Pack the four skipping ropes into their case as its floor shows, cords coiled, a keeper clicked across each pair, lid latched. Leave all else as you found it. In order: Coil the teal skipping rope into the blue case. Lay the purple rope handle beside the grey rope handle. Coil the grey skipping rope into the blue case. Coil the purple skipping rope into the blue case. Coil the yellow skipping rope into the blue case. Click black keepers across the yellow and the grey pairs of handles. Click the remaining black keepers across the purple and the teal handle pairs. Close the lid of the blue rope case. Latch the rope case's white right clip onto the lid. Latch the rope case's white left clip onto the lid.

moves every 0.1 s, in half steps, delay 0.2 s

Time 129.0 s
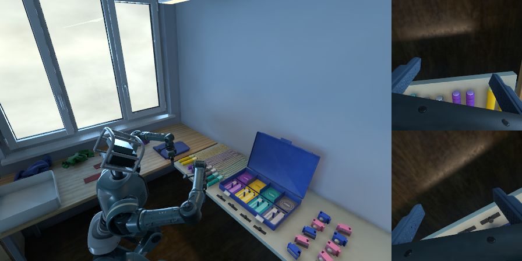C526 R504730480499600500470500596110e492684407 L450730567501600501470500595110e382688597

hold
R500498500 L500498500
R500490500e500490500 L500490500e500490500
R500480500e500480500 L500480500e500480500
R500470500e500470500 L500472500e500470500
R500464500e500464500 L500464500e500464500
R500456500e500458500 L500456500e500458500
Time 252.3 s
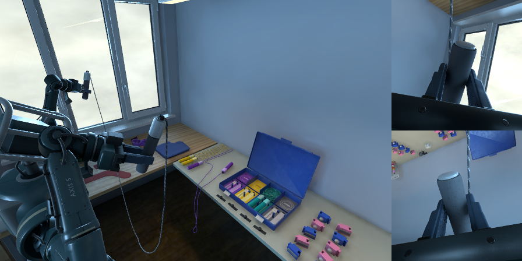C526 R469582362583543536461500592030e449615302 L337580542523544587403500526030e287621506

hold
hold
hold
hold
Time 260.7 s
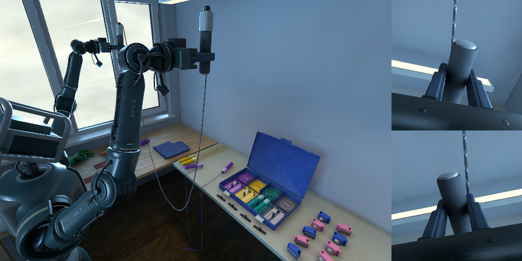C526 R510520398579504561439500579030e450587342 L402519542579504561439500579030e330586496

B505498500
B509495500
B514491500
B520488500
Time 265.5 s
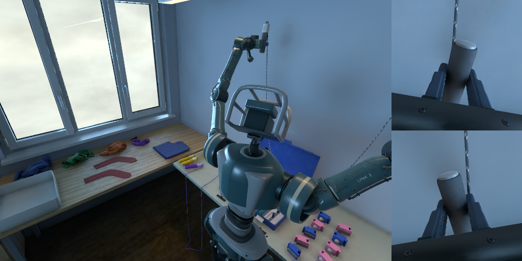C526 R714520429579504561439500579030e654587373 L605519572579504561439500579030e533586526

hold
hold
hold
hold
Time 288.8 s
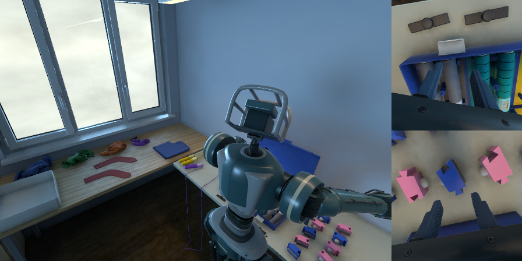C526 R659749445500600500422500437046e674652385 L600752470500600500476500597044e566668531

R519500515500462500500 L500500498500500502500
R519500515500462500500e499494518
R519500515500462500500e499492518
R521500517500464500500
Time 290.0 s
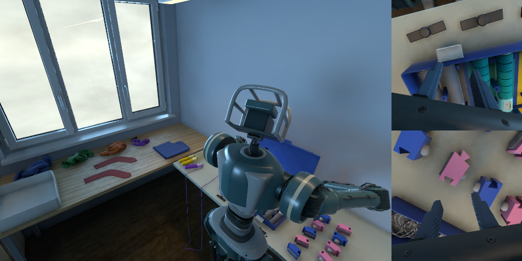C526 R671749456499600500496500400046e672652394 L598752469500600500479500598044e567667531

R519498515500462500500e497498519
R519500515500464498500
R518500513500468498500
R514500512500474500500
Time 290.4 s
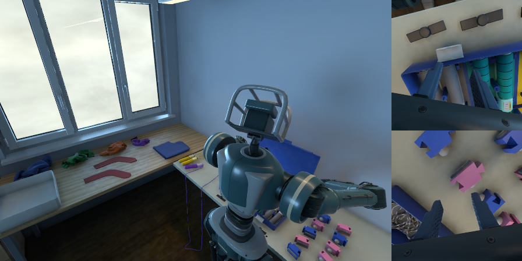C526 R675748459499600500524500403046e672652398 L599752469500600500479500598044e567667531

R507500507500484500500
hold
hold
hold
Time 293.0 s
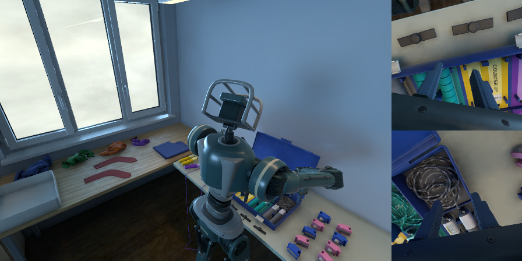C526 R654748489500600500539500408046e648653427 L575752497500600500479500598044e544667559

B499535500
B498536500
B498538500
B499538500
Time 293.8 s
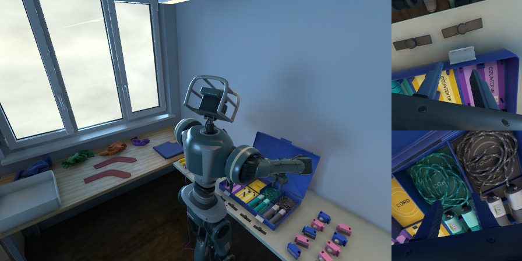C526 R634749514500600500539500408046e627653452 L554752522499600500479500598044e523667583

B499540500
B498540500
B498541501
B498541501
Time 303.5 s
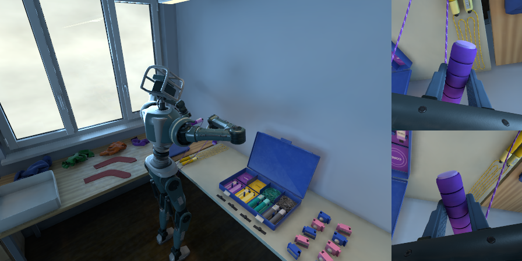C526 R535683577515591539406500535030e555629486 L489682641542591504491500600030e404627682

hold
hold
hold
hold
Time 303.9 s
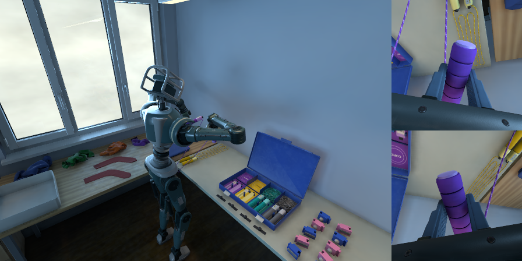C526 R535683577515591540406500535030e555629486 L489681642542591504491500600030e404627682

hold
hold
hold
hold
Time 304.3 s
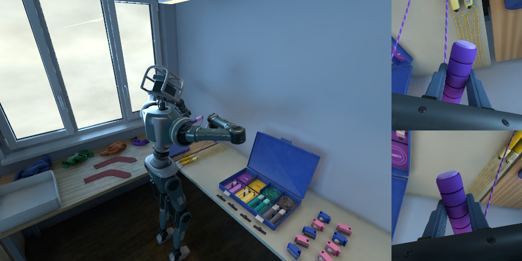C526 R535683577515591540406500535030e555629486 L489681642542591504491500600030e404627682

hold
hold
hold
hold
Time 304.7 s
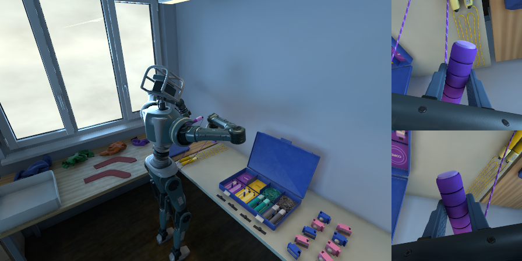C526 R535683577515591540406500535030e555629486 L489681642542591504491500600030e404627682

hold
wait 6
R508478497504502497500 L510478497499498496500
R517452495508504497500 L521452491501496492500
R529422490513504494500 L534422485502496486500
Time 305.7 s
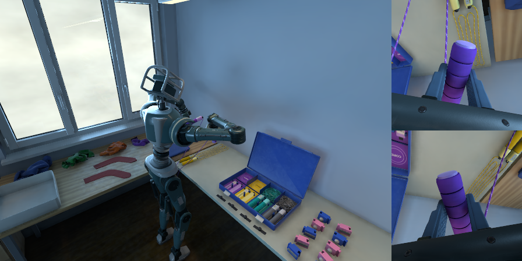C526 R536681577515590540406500535030e555628485 L490680641543590504490500599030e404626682

R538402486517506493500 L544402481503496481500
R540392486519506491500 L546390481503494479500e527450490
R540388486521506491500 L548388481503494477500e526446486
R540388486521508491500 L548388483503494477500e530450483
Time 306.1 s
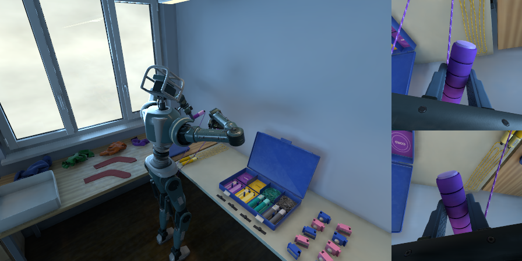C526 R542665575520585548408500538030e549627476 L497663638552585507487500599030e409618680

R542388485519508491500 L548388483503494479500e531450481
R541386490519506491500 L546386485503494479500e529450479
R539386492521506491500 L544384485503494477500e527452476
R536384495521508491500 L541382490505494477500
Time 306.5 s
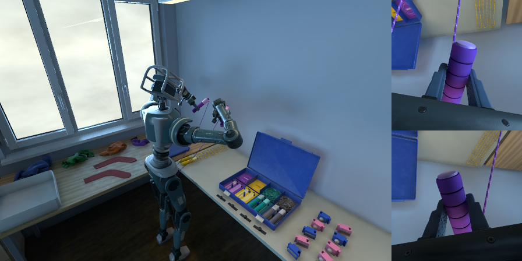C526 R551640572529576559410501543030e546625470 L507638634564576512482500598030e416607676

R534384495521508491500e497474507 L539382492505494477500
R532384499521508489500e500470512 L536384497505494477500
R531386503520508487500e503470518 L533384501507494477500
R527386506518508485500e504464524 L531384505509494476500
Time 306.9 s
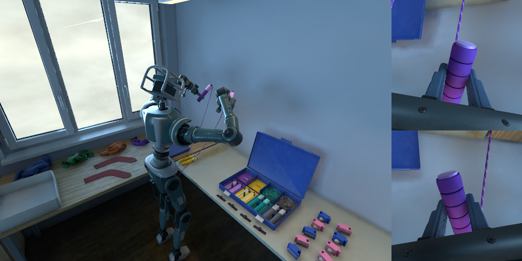C526 R559615571537564568412500548030e545620471 L516613632575564517478500598030e421597671

R526386508518508485500e502460526 L529384508509494476500
R524384510520508487500e500458528 L528382510507494477500
R522384513520506487500 L526382510507494477500
R522384513520506487500 L524382510507494477500
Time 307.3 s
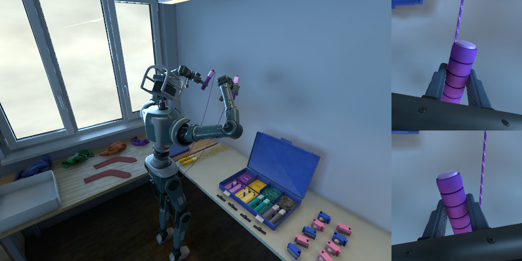C526 R565590572547550573415501553030e546611477 L522588633584549524473499596030e424590665

R522384513520508487500 L524382512509494476500e513468466
R522382513520508485500 L524382512509494476500e515468463
R520384511520508485500 L522382511507494477500e520470460
R520384511520508487500 L522382511507494477500e524472458
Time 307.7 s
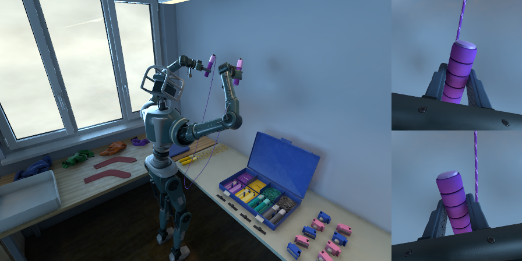C526 R571565575554534577418501557030e545602486 L528562635590533529469499595030e428583657

R522386511520508487500 L521384515509494476500e526474456
R525390506520508487500 L514386524508494474500e520478460
R527400502518508487500 L503396536506494475500e514484470
R528426496515508490500 L482426555505492483500
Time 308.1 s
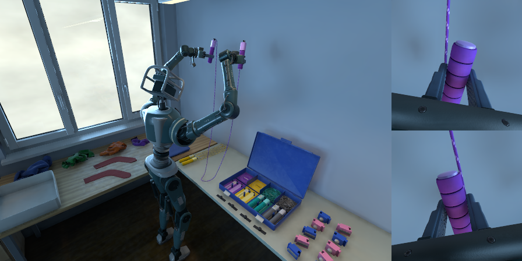C526 R575540577561517577422500562030e542592495 L532537638592517535465499594030e434577648

R529456490509508493500 L465458572503490493500
R528474486503508495500 L456480580500490498500
R526480484502510498500 L452492580500490500500
R528486484502510500500 L450498583502490500500e464512530
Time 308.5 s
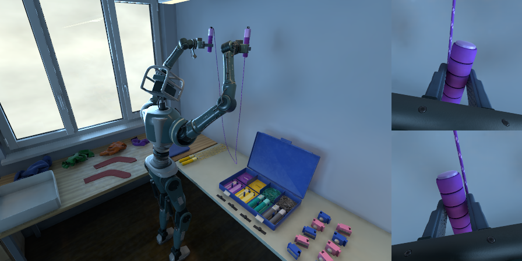C526 R583525575567506574426500567030e540587500 L527522653591506541459501591030e432577648

R528488482502510500500 L450498583500490500500e464510526
R529492479500508498500 L450496581500490500500
R529494479500508498500 L449496579500490500500
R529496479502508500500 L451498578500490500500
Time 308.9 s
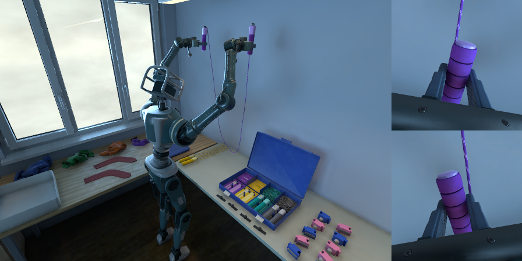C526 R588523572572506570430500572030e539586501 L517521668588506547453500588030e425579654

R529496479502508500500 L452498580500490500500
R529496479500508500500 L450496581500490498500
R529496479500510500500 L450494581502490498500e477508512
R528494482500508498500 L450494581502490500500
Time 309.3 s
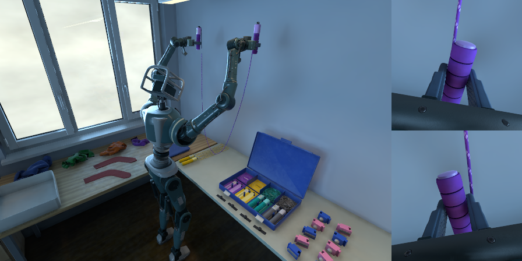C526 R594522568575505566434500575030e539586501 L506521686584506553446500584030e420583658

R524494484502506498500e494494499 L451496574500490500500
R515496490502504500500e495496497 L461498563500492498500
R503498495 L471498547500494498500
R500500498 L482498527500496500500
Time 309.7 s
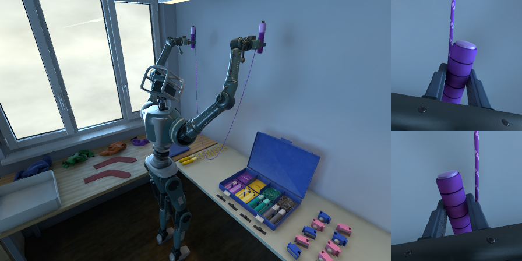C526 R600521564579504561439500579030e538585502 L496520702580505559441500581030e417584660

hold
hold
hold
hold
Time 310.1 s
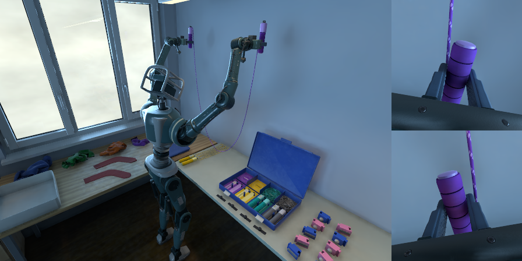C526 R600521564579504561439500579030e538585501 L493519707579505561439501579030e417584660

hold
L500500500
hold
R498498500
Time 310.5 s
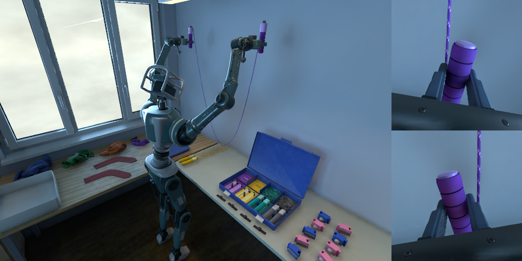C526 R600521564579504561439500579030e538585501 L493519707579505561439501579030e417584660

hold
hold
R500500500
hold
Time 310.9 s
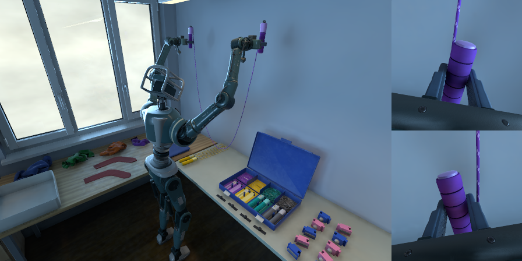C526 R600521564579504561439500579030e538585502 L493520707579505561439500579030e417584660

hold
hold
hold
hold
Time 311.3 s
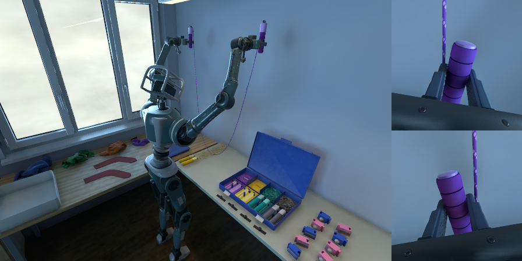C526 R600521564579504561439500579030e538585502 L493520707579505561439501579030e417584660

hold
hold
hold
hold
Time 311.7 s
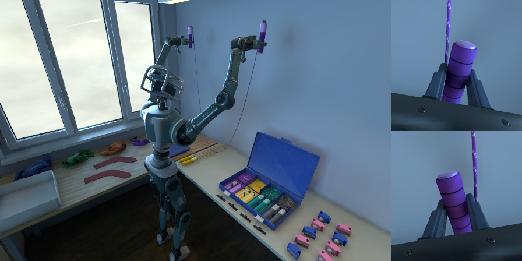C526 R600521564579504561439500579030e538585502 L493520707579505561439501579030e417584660

hold
hold
hold
hold
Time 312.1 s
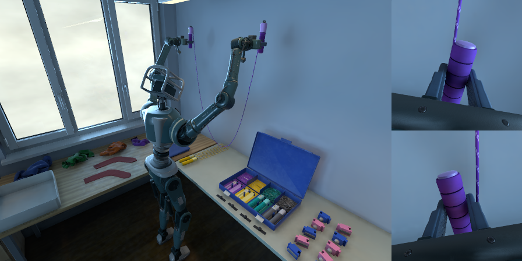C526 R600521564579504561439500579030e538585502 L493520707579505561439501579030e417584660

B500498500
B500495500
B500492500
B500488500
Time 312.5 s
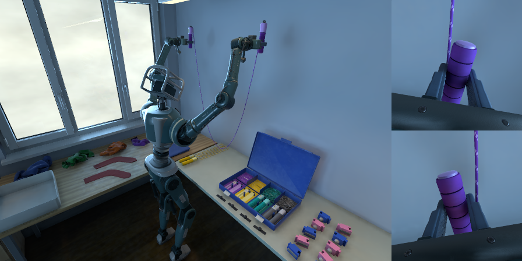C526 R600521564579504561439500579030e538585501 L493520707579505561439501579030e417584659

B500484500
B500481501
B500478501
B500475500
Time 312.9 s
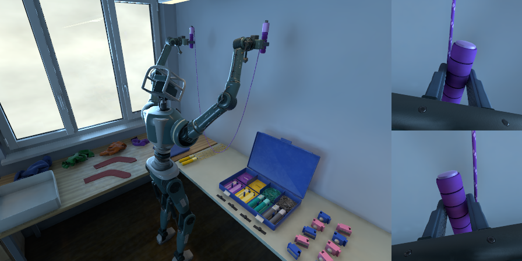C526 R603521559579504561439500579030e542585496 L496520702579505561439501579030e421584654

B500472500
B500470501
B500468501
B500466501
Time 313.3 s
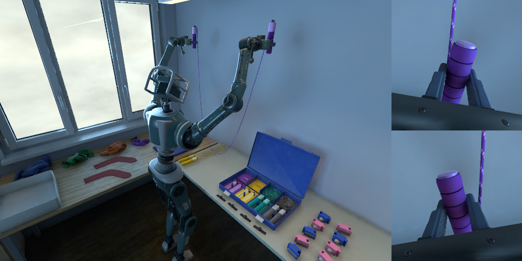C526 R610521550579504561439500579030e550585487 L503520693579505561439501579030e428584645

B500464500
B500462500
B500461501
B500462501
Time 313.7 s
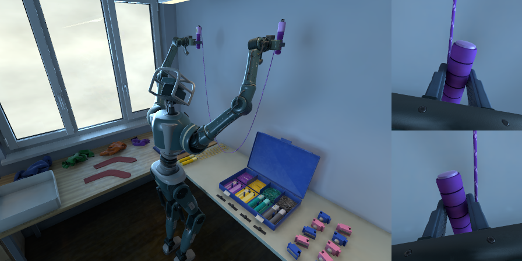C526 R620521539579504561439500579030e559585475 L512520682579505561439501579030e438584633

B500462501
B500462501
B500461501
B500462500
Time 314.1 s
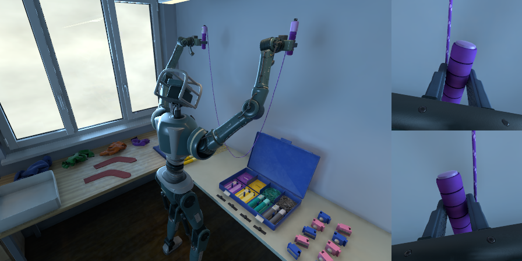C526 R630521526579504562438500579030e570585462 L522520669579505562438501579030e448584619

B500463500
B500465501
B500467501
B500469501
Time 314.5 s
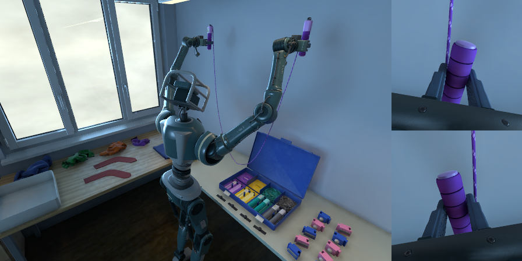C526 R640521513579504562438500579030e580585449 L532519655579505562438500579030e457584607

B500472500
B500475500
B500477500
B500480501
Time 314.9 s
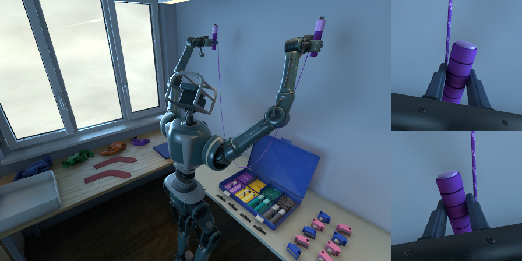C526 R648521503578504562438500579030e588585439 L540519645579505562438500579030e465584597

B500483501
B500487500
B500491500
B500494500
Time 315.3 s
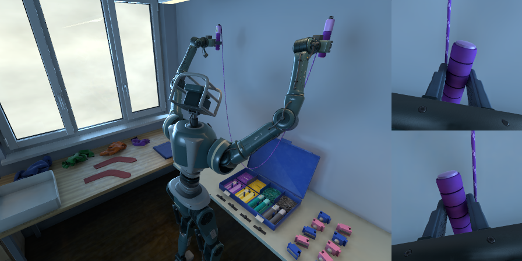C526 R654521496578504562438500578030e592585434 L545519638578505562438500578030e470584591

hold
hold
hold
hold
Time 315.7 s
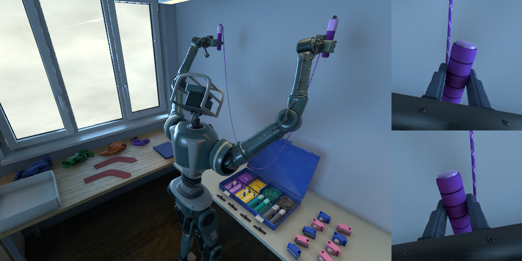C526 R655521495578504562438500578030e593585433 L546519637578505562438500578030e471584590

hold
hold
hold
hold
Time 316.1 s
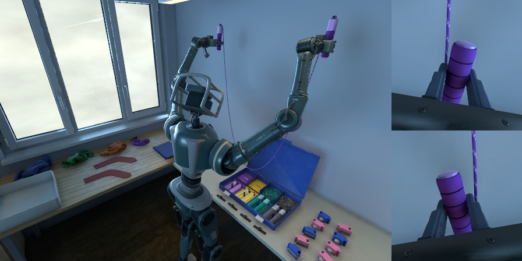C526 R655521495578504562438500578030e593585433 L546520637578505562438501579030e471584590

hold
hold
R489500522500498500500 L521498479500504500500
R477498546500496500500 L544498457502508500500
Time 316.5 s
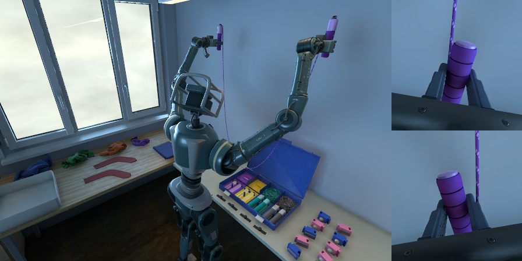C526 R655521495578504562438500578030e593585433 L546520638578505562438501579030e471584590

R462498567498494500500 L560500440502510500500
R447502579500490500500 L562500432500510500500
R435502591500488500500 L565498423500512500500
R432502595500488500500e486482539 L568498417500512500500e529486479
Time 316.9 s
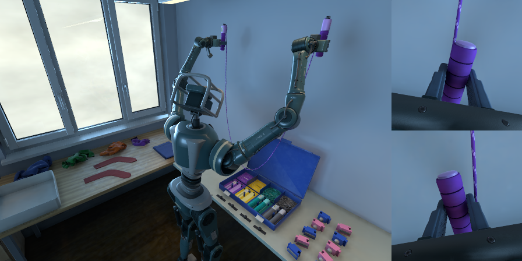C526 R648520506576505565435500576030e593583438 L555519628582504557443500582030e475583588

R429502602500488500500e480480543 L572498416500512500500e532484473
R427502604500486500500e480482552 L574498414500514500500e538484470
R429504602500486500500e478484556 L572500416500514500500
R432504599500488500500e475486559 L569500423500512500500
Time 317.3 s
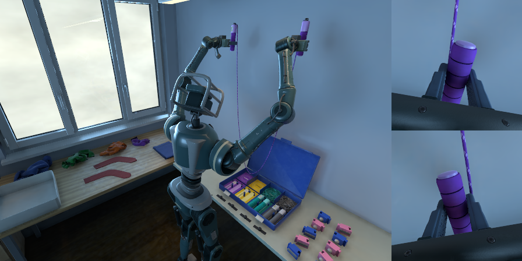C526 R633521527570504571429500570030e589580448 L571519610587505550450500587030e483580583

R437504593498490500500e473486559 L564500429500510500500
R440504584498490500500e472488555 L557500437500510500500
R450506572500492500500e475494548 L545498449500508498500
R460508559500494500500e478498542 L535498462500506498500
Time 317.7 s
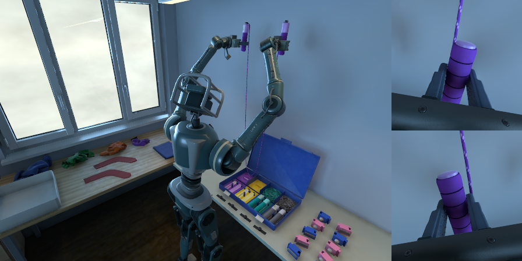C526 R617522550563506578422500563030e583577460 L587519592591505541459500591030e492577576

R472510543e484498529 L523500480
R482514529498498502500 L513500492
R488522516496498503500 L506498499
R491528507496500503500 L502498502
